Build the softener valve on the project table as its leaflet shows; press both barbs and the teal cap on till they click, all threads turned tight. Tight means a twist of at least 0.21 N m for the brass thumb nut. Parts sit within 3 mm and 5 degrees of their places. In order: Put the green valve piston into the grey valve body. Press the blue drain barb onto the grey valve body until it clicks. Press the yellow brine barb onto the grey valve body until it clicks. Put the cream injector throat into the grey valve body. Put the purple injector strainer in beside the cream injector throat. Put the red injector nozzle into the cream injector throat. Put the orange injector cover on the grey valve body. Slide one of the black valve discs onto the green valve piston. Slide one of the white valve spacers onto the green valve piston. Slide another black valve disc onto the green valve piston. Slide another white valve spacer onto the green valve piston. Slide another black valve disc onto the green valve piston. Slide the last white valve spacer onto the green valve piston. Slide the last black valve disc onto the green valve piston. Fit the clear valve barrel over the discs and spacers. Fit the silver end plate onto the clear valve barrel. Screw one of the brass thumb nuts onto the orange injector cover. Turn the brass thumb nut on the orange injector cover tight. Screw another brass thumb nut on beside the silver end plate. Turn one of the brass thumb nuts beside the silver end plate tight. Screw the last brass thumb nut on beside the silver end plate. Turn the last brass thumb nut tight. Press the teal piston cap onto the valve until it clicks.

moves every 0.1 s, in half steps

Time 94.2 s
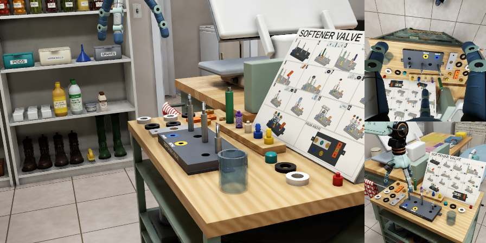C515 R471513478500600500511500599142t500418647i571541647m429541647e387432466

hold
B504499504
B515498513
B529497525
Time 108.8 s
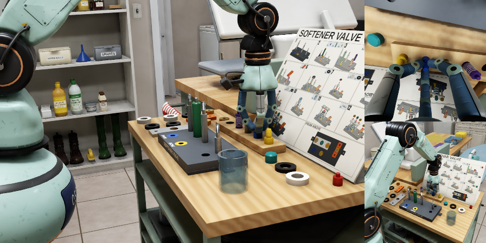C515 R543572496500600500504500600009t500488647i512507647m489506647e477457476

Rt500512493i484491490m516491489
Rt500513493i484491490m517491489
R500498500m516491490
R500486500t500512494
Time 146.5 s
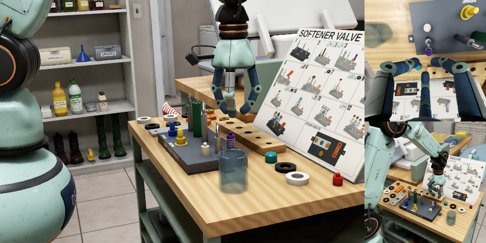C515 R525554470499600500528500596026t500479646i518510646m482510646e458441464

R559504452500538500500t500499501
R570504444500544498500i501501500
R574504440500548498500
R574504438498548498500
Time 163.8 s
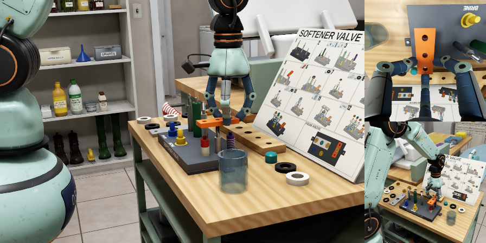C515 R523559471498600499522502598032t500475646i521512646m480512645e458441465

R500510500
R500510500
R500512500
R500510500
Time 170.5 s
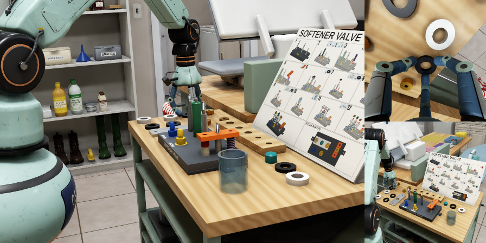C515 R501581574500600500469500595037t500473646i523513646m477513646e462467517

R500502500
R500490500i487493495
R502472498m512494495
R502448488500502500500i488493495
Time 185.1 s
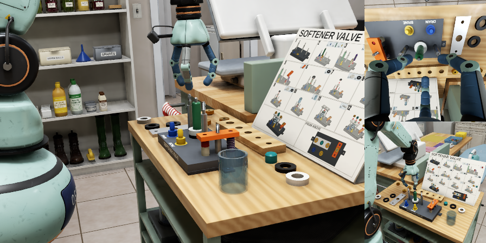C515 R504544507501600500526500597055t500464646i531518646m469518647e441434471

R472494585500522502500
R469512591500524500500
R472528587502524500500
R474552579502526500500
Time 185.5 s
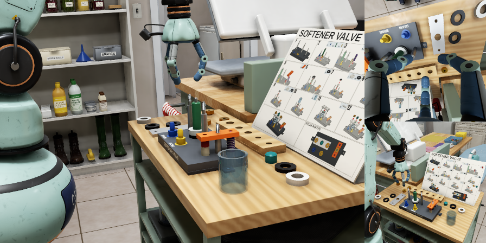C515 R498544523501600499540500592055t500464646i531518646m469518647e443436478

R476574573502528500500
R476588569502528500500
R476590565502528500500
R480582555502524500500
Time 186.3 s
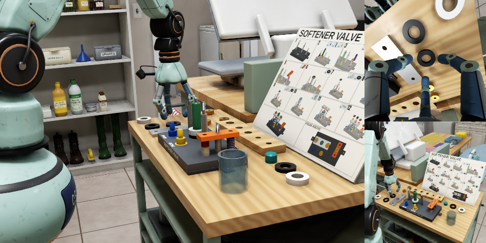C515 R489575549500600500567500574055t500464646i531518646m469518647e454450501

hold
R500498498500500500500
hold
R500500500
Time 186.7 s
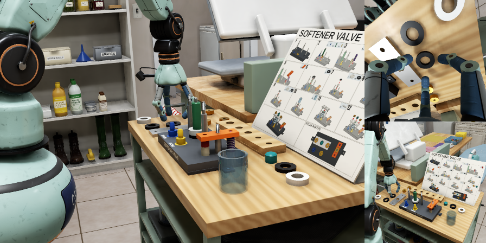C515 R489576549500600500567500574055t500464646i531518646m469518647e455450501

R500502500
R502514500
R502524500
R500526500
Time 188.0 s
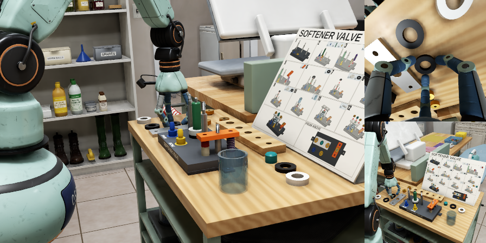C515 R489581549501600500567499574044t500471647i526515647m474515647e457453503

Rt500506498i492495497m508495497
Rt500510496i487492495m513492494
R498502500t500512496i486492495m515492494
R500488500i488493495m513493495
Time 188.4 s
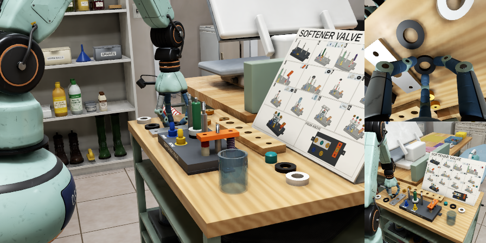C515 R489581549500600500567500574037t500473646i523513646m477513646e457453503

R502470496
R506446486500506500500m512492495
R509426472500512500500
R515416454500518500500
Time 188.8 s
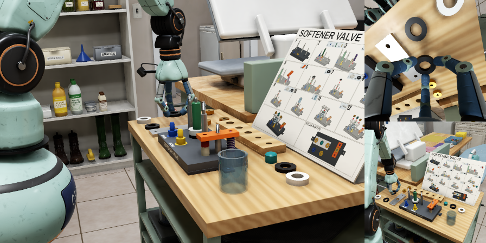C515 R490573547500600500569500572036t500474646i523513646m478513646e453447497

R522416441500522502500
R526418433500526502500
R524422431498526500500
R524428433498524500500
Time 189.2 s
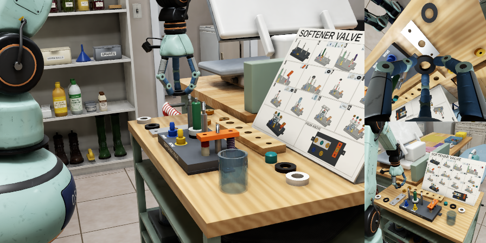C515 R495552532500600501582500557036t500474646i523513646m478513646e446438483

R524440435498522500500
R526464433498520500500
R526488429500520500500
R528498423500520500500
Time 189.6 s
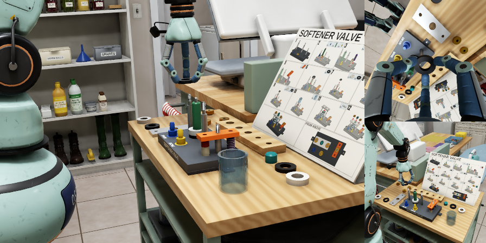C515 R501544517500600501590500543036t500474646i523513646m478513646e442435474

R528502419498520500500
R524514433498516500500i489492495
R515524452498512500500
R509532476
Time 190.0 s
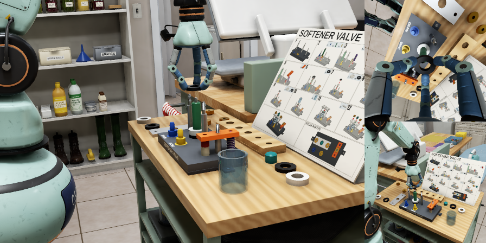C515 R506546503500600501595500533036t500474646i523513646m478513646e443434471

R504536490
R500526498500502500500m511491495
R500512500
R500504500
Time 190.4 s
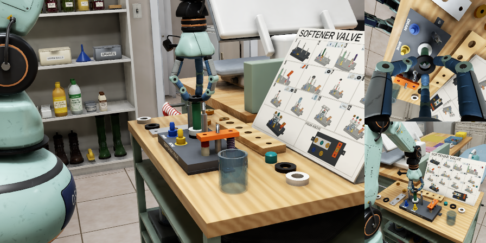C515 R506552501500600500595500530036t500474646i523513646m478513646e446436472

hold
hold
hold
R498502500
R498506500
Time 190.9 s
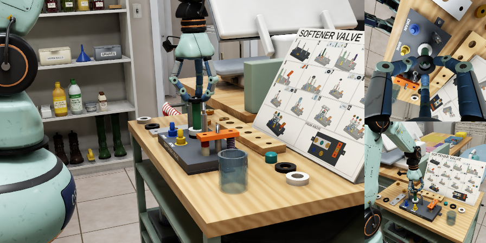C515 R506552501500600500595500530036t500474646i523513646m478513646e446436472

R498512502
R500520500
R500534500502500500500
R500546500
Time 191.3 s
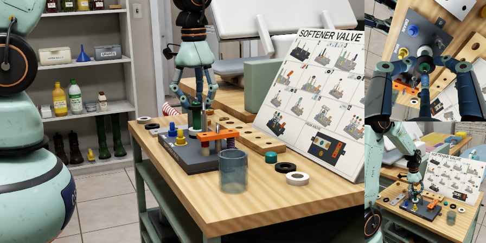C515 R506557501500600501595500530036t500474646i523513646m478513646e448437473

R500556500
R500556500
R500544500500500500500
R500528500
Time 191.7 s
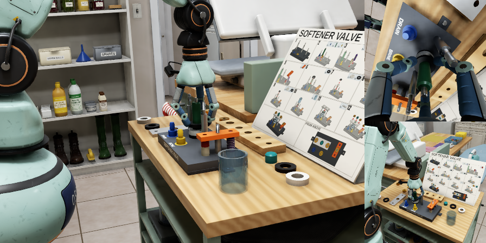C515 R506569501499600501595500530036t500474646i523513646m478513646e455441476

R500514500
R500504500
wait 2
Rt500506498i494496498m505495498
R500500500500498500500t500500499i499500500m501500500
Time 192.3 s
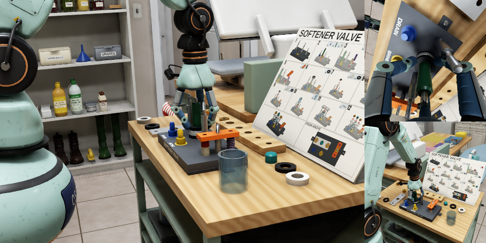C515 R506570501499600501595500530036t500474646i523513646m478513646e456441476

Rt500498500i502501500m498501500
R500496500t500496500i504502500m497502500
R500484500t500493500i507504500m493504500
R500466500t500493500m493504500
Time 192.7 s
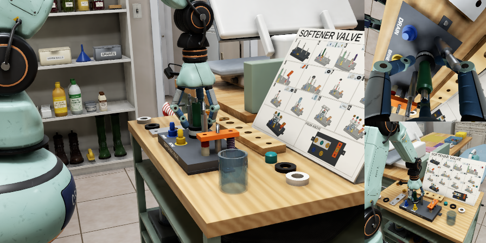C515 R506568501499600501595500531045t500469646i527515646m474515646e455441476

R500442500m495503500
R500420502
R496408506500498500500
R492410514
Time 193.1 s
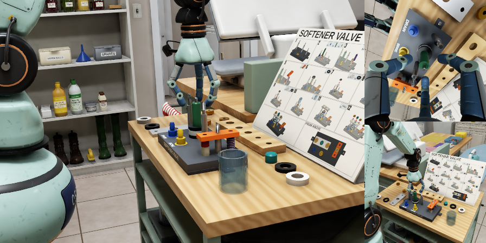C515 R506555502500600501595500531055t500464646i531518647m469517647e445435472

R481436529500494502500
R471466547498486502500
R458486569498480500500
R448500585500474500500
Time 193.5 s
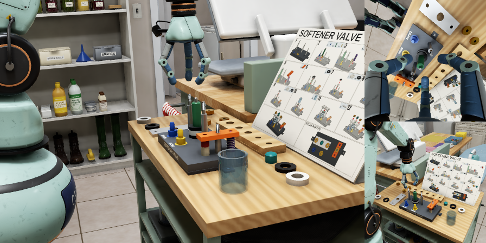C515 R499543512500600500592500540055t500464646i531518647m469518647e439433472

R443516588502470500500
R443534588502470500500
R448548583500470500500
R450558579500470500500
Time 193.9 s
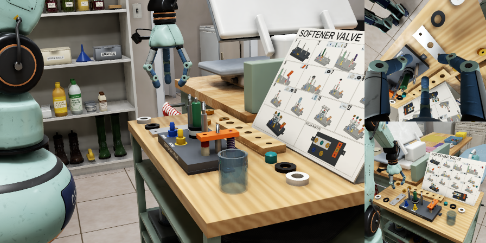C515 R487549531500600500580500560055t500464646i531518647m469518647e441435480

R450562579502470502500
R450564579502470502500
R450562579502470500500
R450560577502472500500
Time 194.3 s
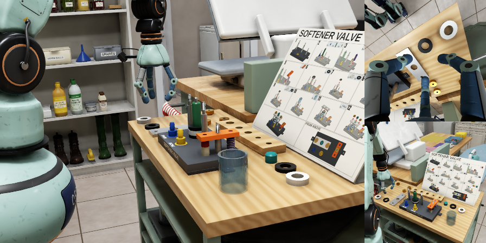C515 R476563548500600500564500577055t500464646i531518647m469518647e444441494

R454556569502476500500
R460550563502482500500
R471538547
R481526531502496500500
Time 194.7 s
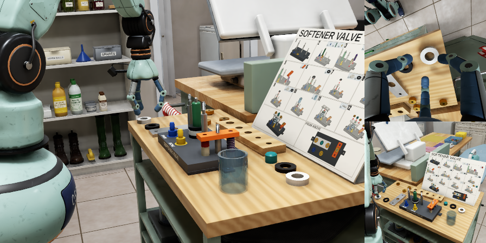C515 R467574562500600500554500584055t500464646i531518647m469518647e445448507

R492512514
R496504504500500500500
hold
hold
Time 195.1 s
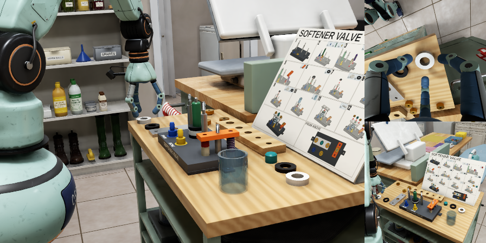C515 R466575564500600500553500585055t500464646i531518647m469518647e445449508

R502512498
R502524498
R500528498
R500524498
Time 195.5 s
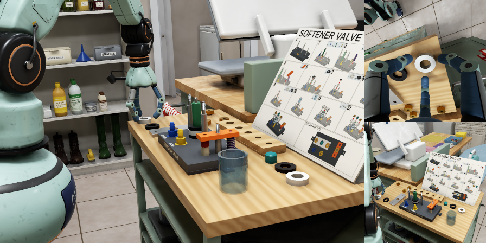C515 R466579563500600500553500585055t500464646i531518647m469518647e446451510

R500512500
R500504500
hold
hold
Rt500506500i495497500m505497500
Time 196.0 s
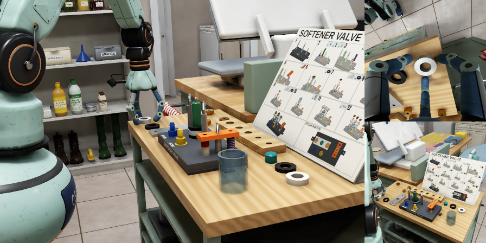C515 R466581563500600500553500585055t500464646i531518647m469518647e447452511

Rt500512500i490494500m510494500
Rm510495500
Rt500503499i495497499m505497499
Rt500505497i491495496m509495496
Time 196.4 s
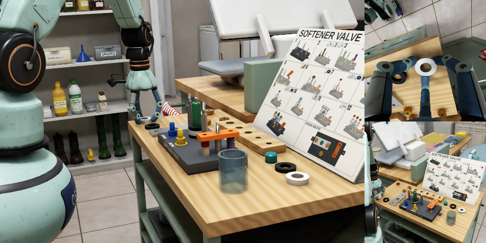C515 R466581563500600500553500585039t500473646i524513647m476514647e446452511

Rt500510496i486492494m514492494
R500498500i487493494
R500486500i487494495
R502472498
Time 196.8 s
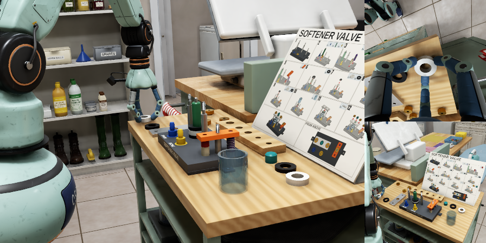C515 R466579563500600500553500585036t500474646i523513646m477513646e446452511

R510464486500504500500
R519462469500508500500
R531458449500514500500
R542452435500522500500
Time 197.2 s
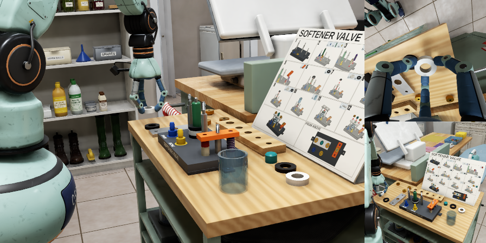C515 R472570555500600500560500580036t500474646i523513646m477513646e445446503

R548446425500528500500
R550446423500528500500
R550446421498528500500
R550444419498530500500
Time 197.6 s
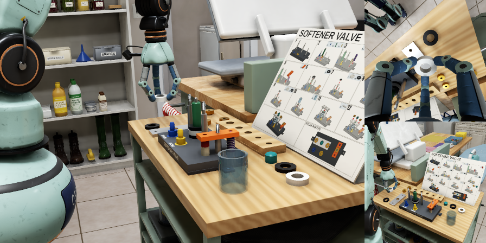C515 R481559540500600501574499567036t500474646i523513646m477513646e444439488

R550446423498530500500
R550448423498528500500
R550458425498526500500
R546472429498524500500
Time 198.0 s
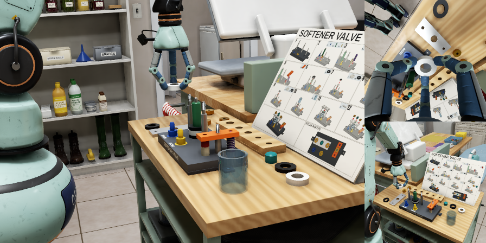C515 R493548521500600501588500548036t500474646i523513646m477513646e441435476

R550484423498526500500
R552496419498526500500
R546504427498520498500
R538510441498514498500
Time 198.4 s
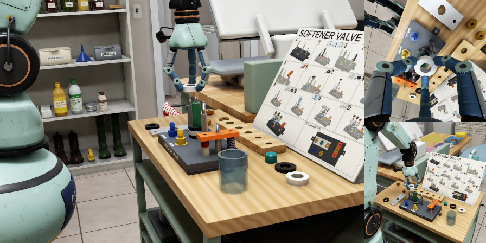C515 R504547505500600500595500533036t500474646i523513646m477513646e442434472

R523520463
R513526482500502500500
R504522494
R500512498
